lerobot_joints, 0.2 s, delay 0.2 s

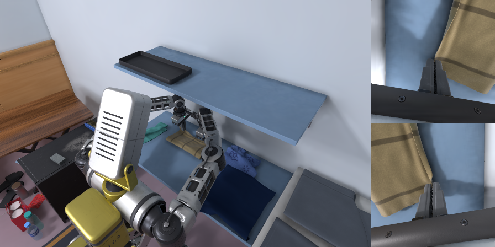R joints 99 -5 -101 42 -81 83 -43, 584 19 34, 14 1 -99, 99 -2 14, 2. L joints 98 29 -97 66 93 -84 -53, 590 193 34, 14 0 -99, -99 0 -14, 2. Torso joints 187. Base. Camera -152 -477 873, 59 51 -63, 64 -76 -3
{"right_j1.pos": 98.6, "right_j2.pos": -5.0, "right_j3.pos": -100.6, "right_j4.pos": 42.1, "right_j5.pos": -81.4, "right_j6.pos": 83.2, "right_j7.pos": -42.6, "right_grip.pos": 2, "left_j1.pos": 98.0, "left_j2.pos": 29.1, "left_j3.pos": -96.5, "left_j4.pos": 65.9, "left_j5.pos": 92.7, "left_j6.pos": -83.7, "left_j7.pos": -53.4, "left_grip.pos": 1, "t1.pos": 186.9, "forward.pos": 0.0, "left.pos": 0.0, "turn_left.pos": 0.0}

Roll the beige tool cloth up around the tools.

{"right_j1.pos": 97.4, "right_j2.pos": -5.2, "right_j3.pos": -101.2, "right_j4.pos": 42.0, "right_j5.pos": -82.0, "right_j6.pos": 82.0, "right_j7.pos": -42.6, "right_grip.pos": 0, "left_j1.pos": 96.6, "left_j2.pos": 29.2, "left_j3.pos": -96.7, "left_j4.pos": 66.2, "left_j5.pos": 91.9, "left_j6.pos": -82.5, "left_j7.pos": -53.2, "left_grip.pos": 0, "t1.pos": 187.0, "forward.pos": -0.1, "left.pos": 0.0, "turn_left.pos": 0.0}
